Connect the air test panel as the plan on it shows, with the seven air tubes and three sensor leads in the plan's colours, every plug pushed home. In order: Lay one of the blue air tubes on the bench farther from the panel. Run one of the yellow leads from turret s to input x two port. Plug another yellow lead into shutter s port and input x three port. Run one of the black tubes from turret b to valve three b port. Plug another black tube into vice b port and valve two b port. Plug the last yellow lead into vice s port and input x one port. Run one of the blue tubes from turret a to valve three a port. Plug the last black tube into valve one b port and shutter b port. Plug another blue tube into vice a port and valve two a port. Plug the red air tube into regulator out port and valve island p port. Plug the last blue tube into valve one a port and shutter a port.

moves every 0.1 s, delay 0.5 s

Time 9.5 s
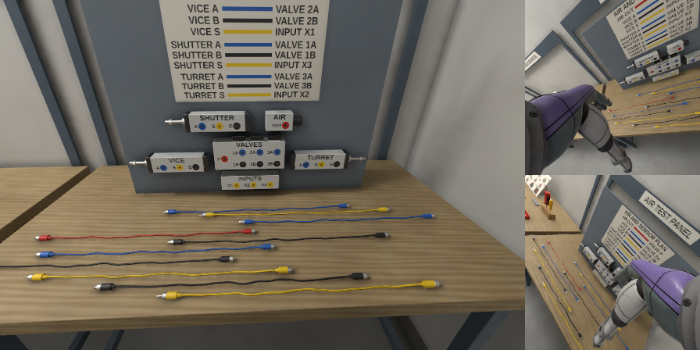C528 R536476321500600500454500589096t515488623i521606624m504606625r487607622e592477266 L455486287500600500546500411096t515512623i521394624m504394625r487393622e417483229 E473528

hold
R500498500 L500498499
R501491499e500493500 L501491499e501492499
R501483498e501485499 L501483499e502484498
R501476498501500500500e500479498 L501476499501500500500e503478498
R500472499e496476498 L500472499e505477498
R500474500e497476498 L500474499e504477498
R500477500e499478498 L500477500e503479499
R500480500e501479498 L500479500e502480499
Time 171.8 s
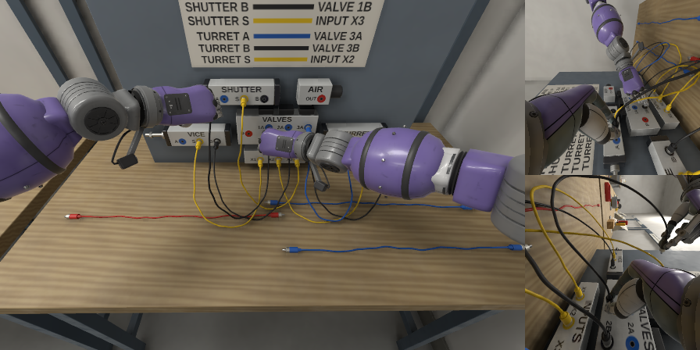C545 R507601379486555583402480497001t515536624i516559626m507544564r490542556e585553291 L474568362510555583402520499001t515465624i516441626m506455564r490457557e395549270 E500545

Rt501510497i502490497
Rt501511496i502489496r500500499
R500500501t501514496i502485495r500500499
R500500503t501515495i502484494 Lt502492498m500500501r500501501
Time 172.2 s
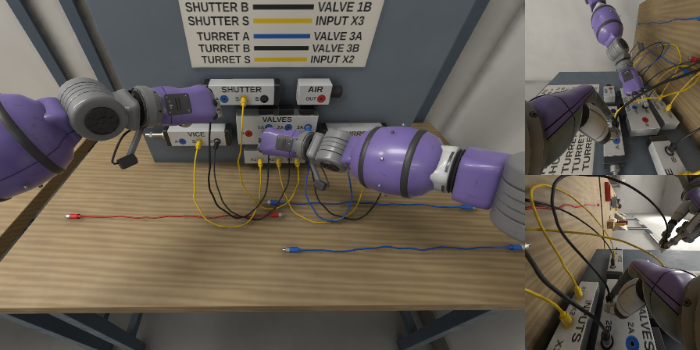C545 R507601380486555583402480497001t515536624i516559626m507544564r490542557e584552291 L474568362510555583402520499001t515465624i516441626m506455564r490457557e395549270 E500545

R501500504t501516495
R501500505t502519493i504481493
R501500506t502522491i504478491
R502500506t502525490i503475489
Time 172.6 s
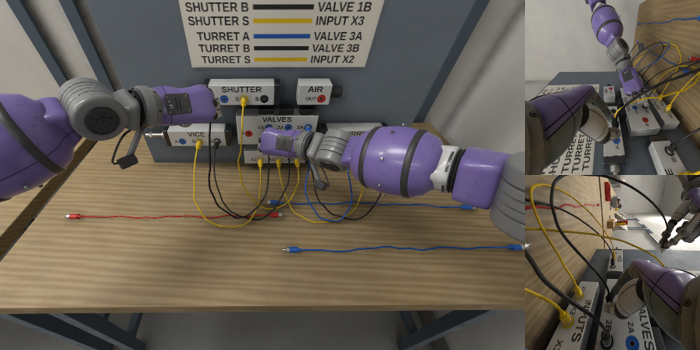C545 R507601380486555583402480497001t515536624i516558626m507545563r490543556e584552291 L474568362510555583402520499001t515465624i516441626m506455564r490457557e395549270 E500545

R501500506t502527488i502472486
R502501507t503530486i504470484
R502501508
R502500509 L500501502
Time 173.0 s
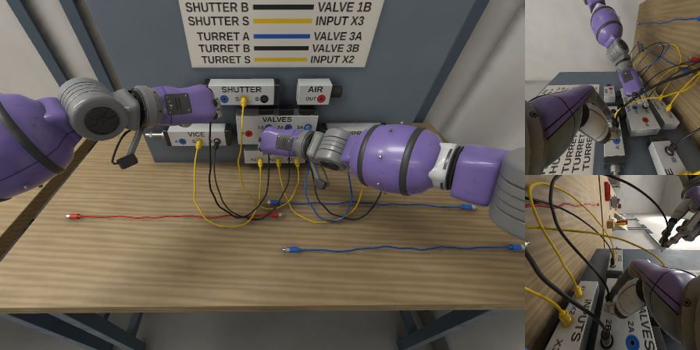C545 R507601381486555583402480497000t516536624i519558626m507545563r490543556e584551292 L474568362510555583402520499001t515465624i516441626m507455565r490458558e395549270 E500545

R502500510i505470485
R502501511
R502501509
hold
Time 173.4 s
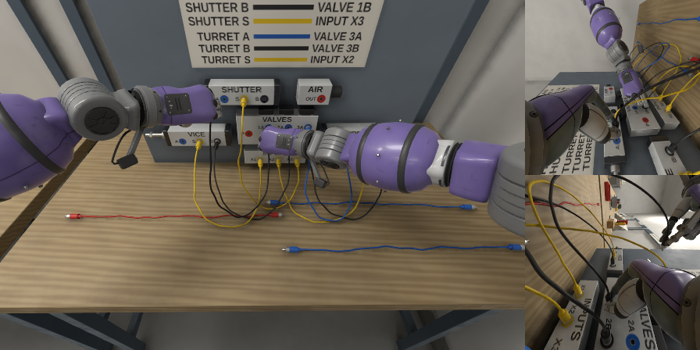C545 R507601382486555582402480496000t516537624i517558626m507545563r490543556e583550293 L474567362510555583402520499001t515465624i516441626m507455565r490458558e395549271 E500545

hold
R502501505t501525489i504474488
R503501502t500511496i501488496
R502501502t500499500i499500500
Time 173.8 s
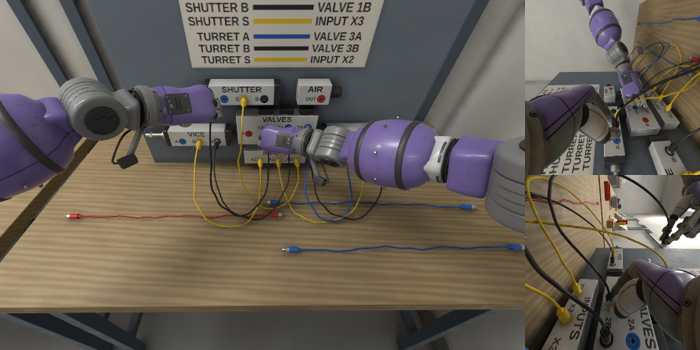C545 R507601383486555582402480496000t517537624i516558626m507545563r490543556e581549294 L474567363510555583402520499001t515465624i516441626m507455565r490458558e395549271 E500545

R502500501i500501500
R503497495t501498500i501501500
R503493486t500498500i500501499
R503489477t500495500i500502499m500500501
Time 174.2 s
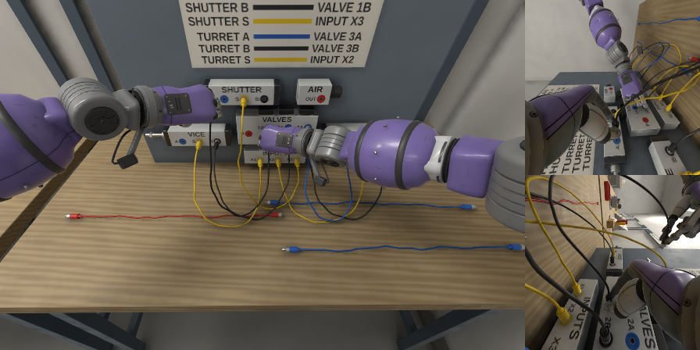C545 R507601383486555582402480496000t517537624i517558626m507545563r490543556e582549294 L474568363510555583402520499001t515465624i516441626m507455565r490458558e395549271 E500545

R503488472t499496500i499503499m500501503r500498504 L502500499
R504487465t499497500m500499506r500497506 L508499499
R504488459t499498500i499501500m500496506r500497507 L515499498
R504489453t499499500m500498506r500499506 L523499497
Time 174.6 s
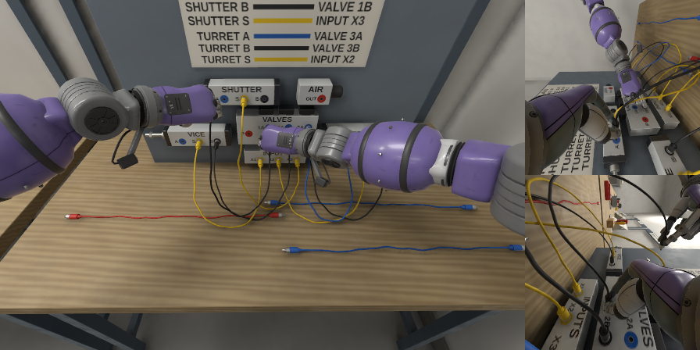C545 R508600381486555583402480497004t517535624i516562626m507545563r490543556e583550292 L474568363510555583402520499001t515465624i516441626m507455565r490458558e395549270 E500545

R504489449m499500505 L528499497
R508489449 L534498496
R514490452r500500501 L538499496
R528493466m500500501 L541499500
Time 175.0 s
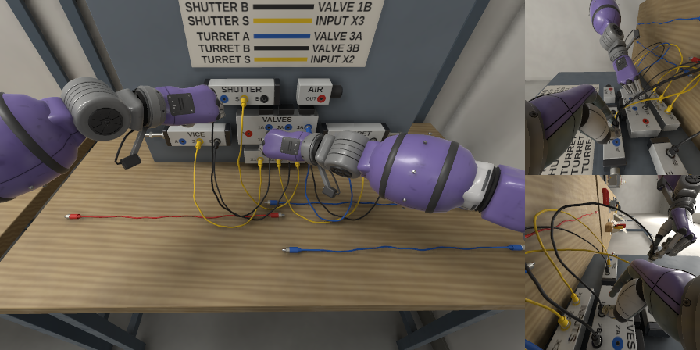C545 R509596370487555583402480497009t516531624i516564625m507545566r490541559e594556285 L476568362510555583402520499001t515465624i516441626m507455565r490458558e396549271 E500545

R540497481 L540501507
R544500493 L528506518
R541501499 L514508526
R534500501 L503507528t501490497i502509497
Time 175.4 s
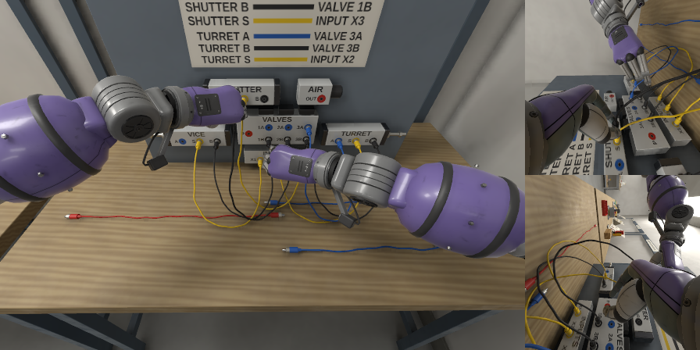C545 R512591349487555583402480497009t516530624i515564625m506543573r490540565e605563272 L487567361510555583402520499001t515465624i516441626m507455565r490458558e402553276 E500545

R528500501 L500504525t501489496i502511496m500500499r500499499
R522500501 L500502519t500490497i501509497
R517500501 L500500515t501492498i501507498
R510500500 L499500508
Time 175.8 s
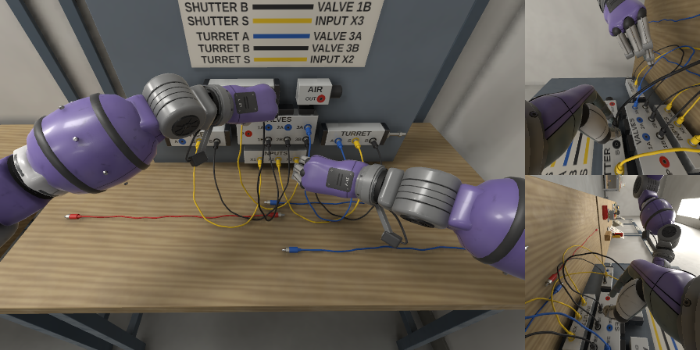C545 R527589339487555583402480497009t515530624i515564625m506543574r490540566e617556259 L502568364510555583402520499001t515465624i516441626m507455565r490458558e414558284 E500545

L499500503
Lm500500501r500501501
hold
hold
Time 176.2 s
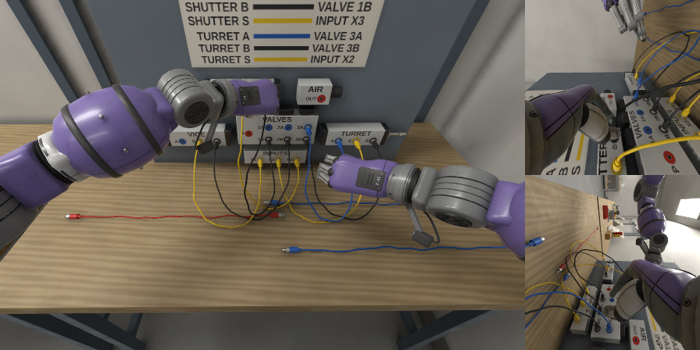C545 R540589340486554583402480497009t515530624i515564625m506543574r490540566e622547253 L504570375510555583402520499001t515465624i516441626m507455564r490457557e419555288 E500545

hold
hold
hold
hold
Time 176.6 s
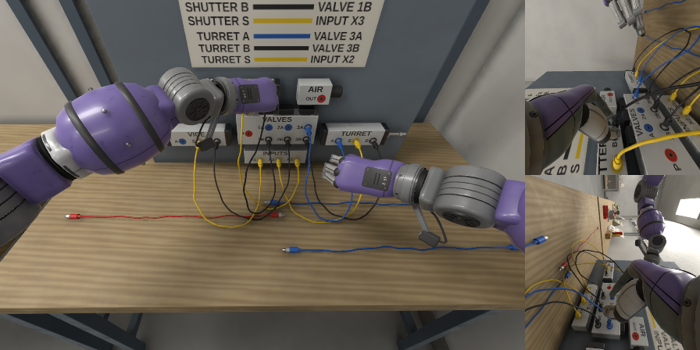C545 R542589340486555583402480497009t515530624i515564625m506543574r490540566e623544252 L503570377510555583402520499001t515464624i516441626m507455564r490457557e420554289 E500545

hold
L500500502500501500500
L499499504500502500500
L499499505
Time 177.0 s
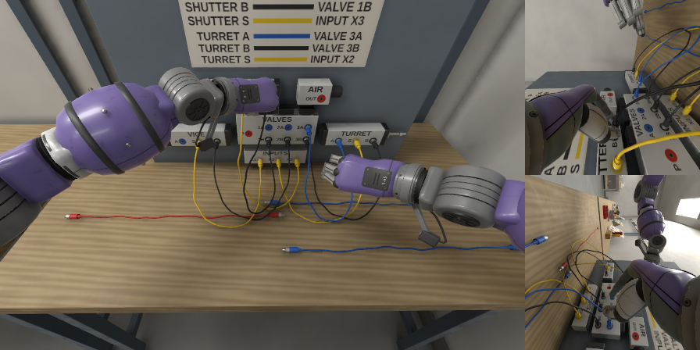C545 R542589340486555583402480497009t515530624i515564625m506543574r490540566e623544252 L503570377510555583402520499001t515464624i516441626m507455565r490458558e420555289 E500545

L499499505
L500499504
L500500504
hold
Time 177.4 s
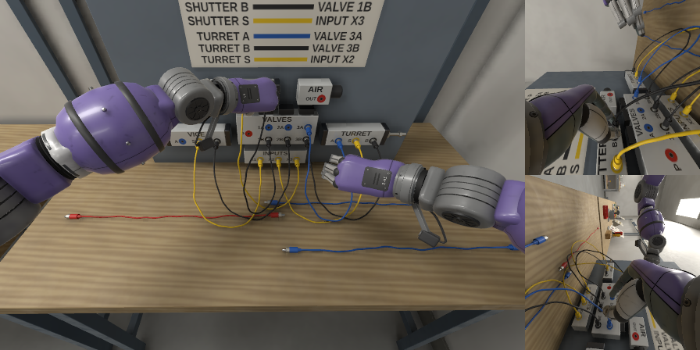C545 R542589340486555583402480497009t515530624i515564625m506543574r490540566e623544252 L503570377511555583402520500001t515464624i516441626m507455565r490458558e420554289 E500545

L500500502
L500500502t502491497i501509497
Lt502489496i501511496m500500499r500499499
Lt501488496i501512496
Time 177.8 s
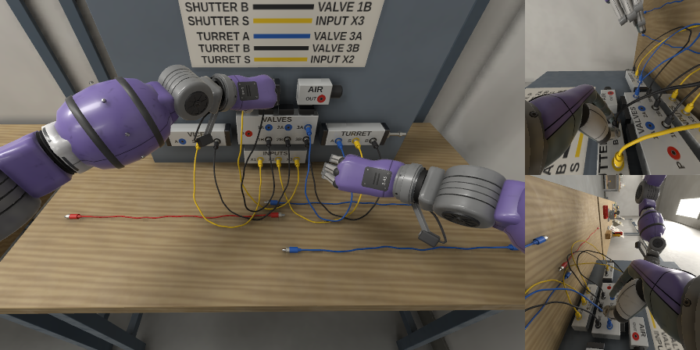C545 R542589340486555583402480497009t515530624i515564625m506543574r490540566e623544252 L503570379512555583402520501001t515464624i516441626m507455565r490458558e420553290 E500545

Lt501486495i501514495m500500498
Lt501485495i502515495r500500499
L499500502t502480492i503520492
L499500503t504471487i506529487
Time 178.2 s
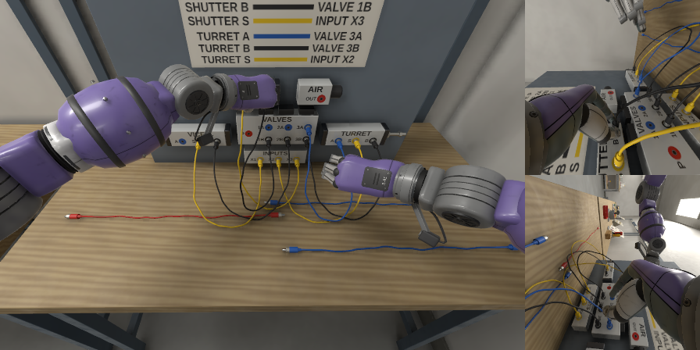C545 R542589340486555583402480497009t515530624i515564625m506543574r490540566e623544253 L503570380512555583402520501001t516464624i516441626m507455565r490458558e421552290 E500545

L499500504t504470486i506530486
L498501505
L498501506i506530485
L498501507
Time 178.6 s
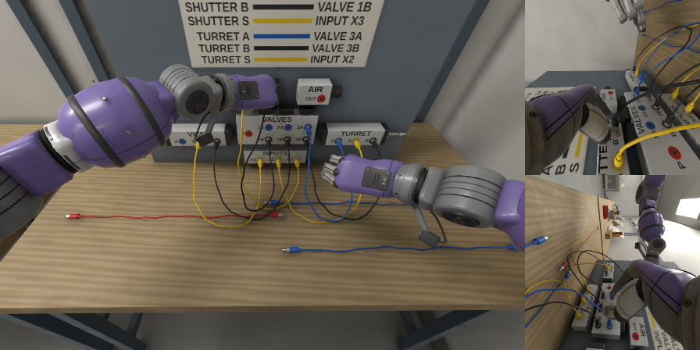C545 R542589340486555583402480497009t515530624i515564625m506543574r490540566e623544253 L503570380512555583402520501001t516464624i516442626m507455563r490457556e421552290 E500545

L497501508
L497501508
L497501509501499500500
L497501510
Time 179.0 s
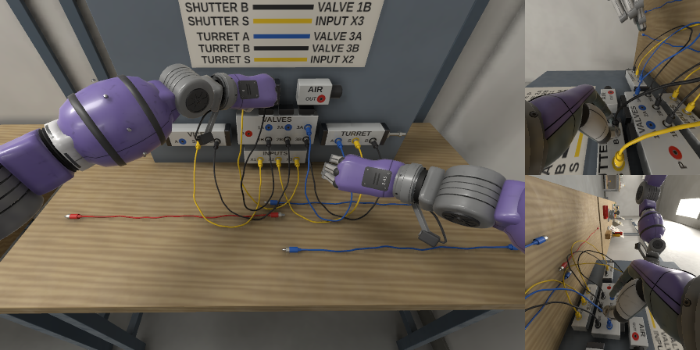C545 R542589340486555583402480497009t515530624i515564625m506543574r490540566e623544253 L503570381512555583402520501000t516463624i516442626m507455563r490457556e421552291 E500545

L496501511
L497501511t501471486
L497501510
Li506531484
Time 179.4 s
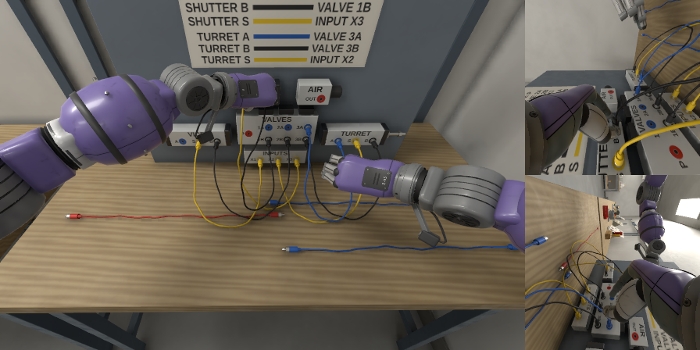C545 R542589340486555583402480497009t515530624i515564625m506543574r490540566e623545253 L503570382512555583402520501000t517463624i516442626m507455563r490457556e422552292 E500545

hold
hold
R503502501500502500500 L497501505t501479492i504523490e498496501
R508503500500505500500 L497501502t500494498i501507498
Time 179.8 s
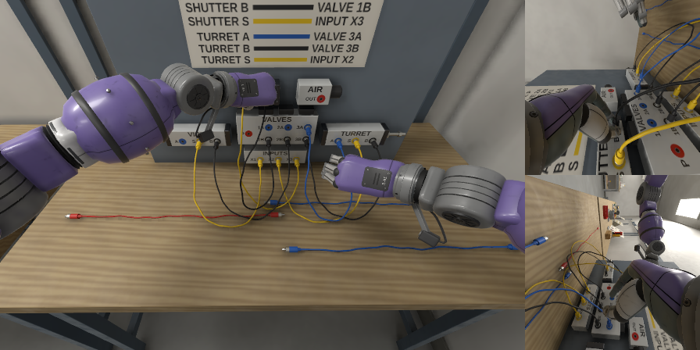C545 R542589340486555583402480497009t515530624i515564625m506543574r490540566e623545253 L503570383512555583402520501000t517463624i516442626m507455563r490457556e423552292 E500545

R512503498499507499500 L497501502t500501500i500499500
R515502496499508499500 L497500501t500501500i500499500
R517502495499510499500 L497496495500499500500t500502500i500499500
R520503495499511499500 L498493487500498500500t500502500i500499500
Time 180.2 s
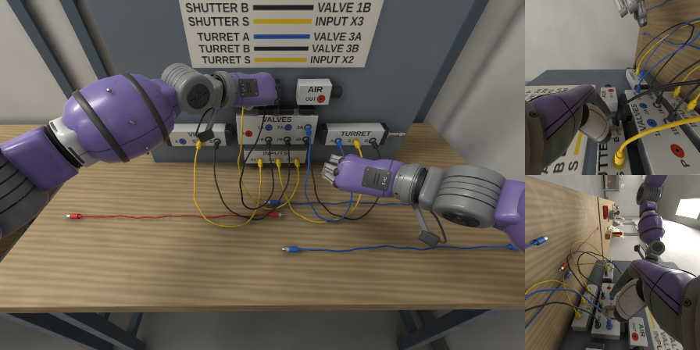C545 R542589340486554583402480497009t515530624i515564625m506543574r490540566e623545253 L503570383512555583402520501000t517463624i516442626m507455563r490457556e423552292 E500545

R523503494499513499500 L498489479499497500500t500505500i500497499m500500502r500501502
R524503493499514499500 L498488473499495501500t499504500m500501505r500501505
R526504492499516498500 L499487469499491501500t498504500i499498499m500501504r500503506
R528504493499516498500 L501490467499487501500m500501507r500502506
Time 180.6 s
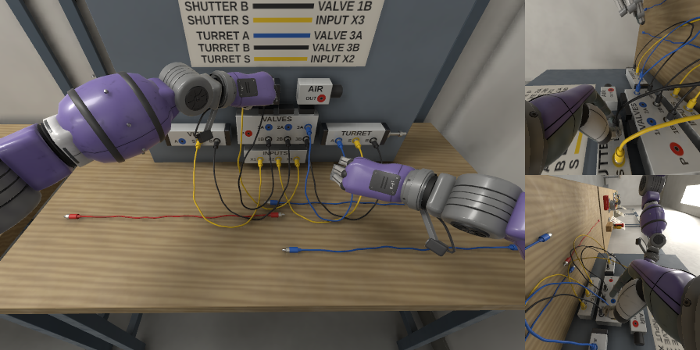C545 R546589338494555583402481506009t515530624i515564625m506543574r490540566e624548247 L503569382512554583402520501002t518464624i516439626m507455563r490457556e421550291 E500545

R528504493499516498500 L502492466498485502500m500500504r500501505
R528504493498516499500 L502493465498483502500m500499504
R527504493498516499500 L501498466498482502500m499500502
R528504493498516498500 L500504468498481502500m499500502r500500501
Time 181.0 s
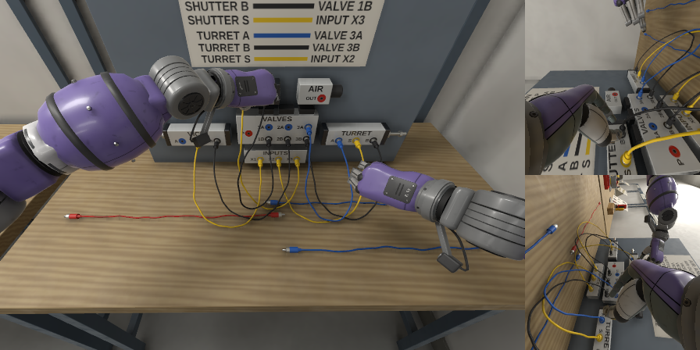C545 R556591335510557582404483524009t515530624i515564625m506543574r490540566e626550239 L502565374508555583402519496007t517468624i516436626m507456565r490458558e417552288 E500545

R528504492499516498500 L499513471498481502500m500500502
R528504493499516498500 L498521474498481502500m500500502
R528504493498516498500 L497528476498482503500
R528504493498516498500 L496530477498482503500
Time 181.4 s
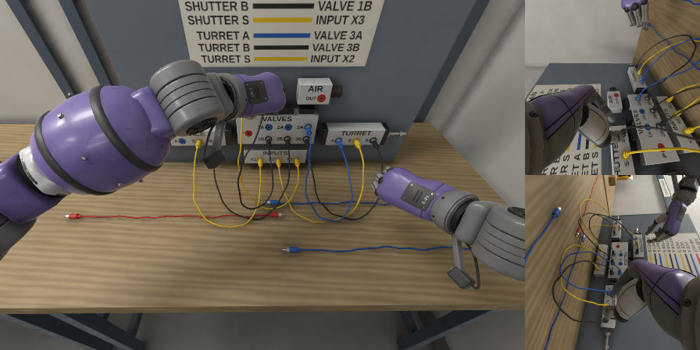C545 R570592332532558575414486548009t515530624i515564625m506543574r490540566e627548234 L501561358487557581405517472010t516471624i515435625m507456571r490460565e418558287 E500545

R528504493499516498500 L496531478498482503500
R528505494499516498500 L497532478498481503500
R528505494498515498500 L497532478498481503500e523516496
R529504494498516499500 L496533478497481503500e522516495
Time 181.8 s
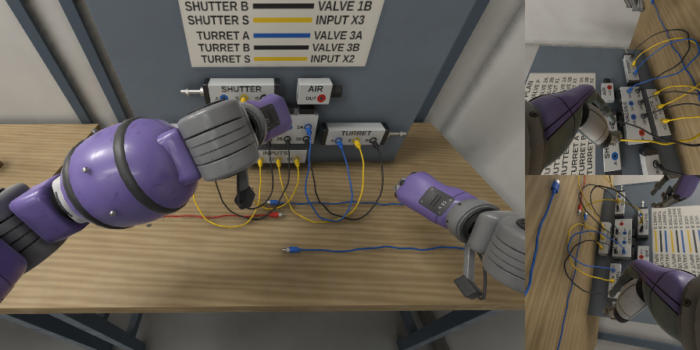C545 R582594329548559566425488565009t515530624i515564625m506543574r490540566e628544232 L499566347467558574414515450009t516471624i515435625m506457573r490460566e425564288 E500545

R529504493498516499500 L496531479497482502500
R529505493498516498500 L496532479498482502500e528538476
R529504494499516498500 L496530480498482502500e534552456
R528505494499516498500 L495533479497482503500e536552447
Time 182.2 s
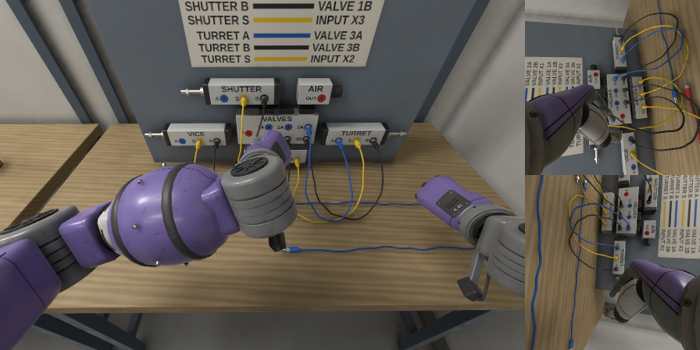C545 R596596325564558549444492583009t515530624i515564625m506543574r490540566e628543231 L496580336445559559433511427009t516471624i515435625m506457574r490460566e434573286 E500545

R525507495499515498500 L495530481498482503500e532536454
R521513496498514499500e497514505 L495530483498483503500e529526462
R516518498498513499500e495520507 L497526489499485503500e525516472
R511522499499511499500 L498523493499486502500e522509480
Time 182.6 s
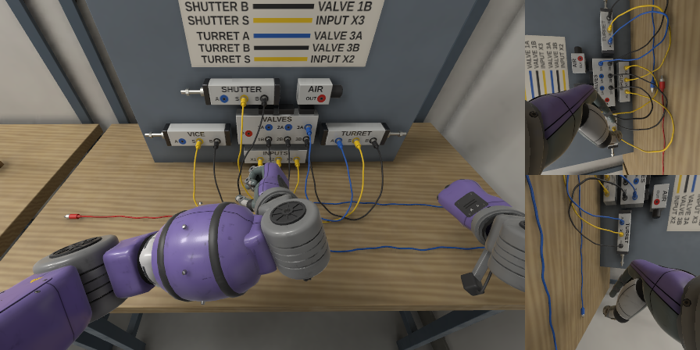C545 R607598322574558534461495592009t515530624i515564625m506543574r490540566e628543231 L494591328432559544451508413009t515471624i515435625m506457574r490460566e443583281 E500545

R506524499499509499500 L500518497499488502500e519504487
R502523500499507499500 L500515499499490501500e516502491
R500519500499505499500 L500512500499492501500e512500495
R500514501500504499500 L500509500499494501500e509500497
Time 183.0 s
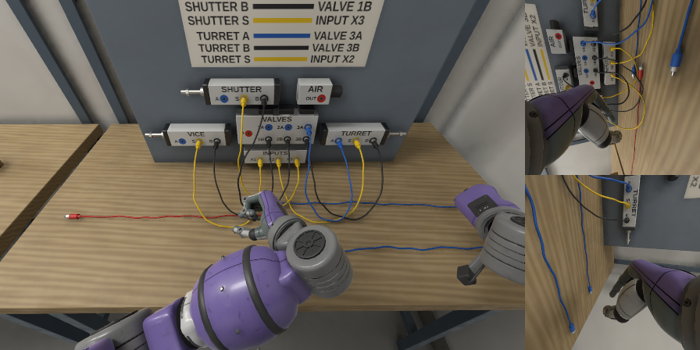C545 R619602319581557514485497599009t515530624i515564625m506543574r490540566e628547232 L491606318421558519478503402009t515471624i515435625m506457574r490460566e457599262 E500545

R500509500 L500505500
hold
hold
hold
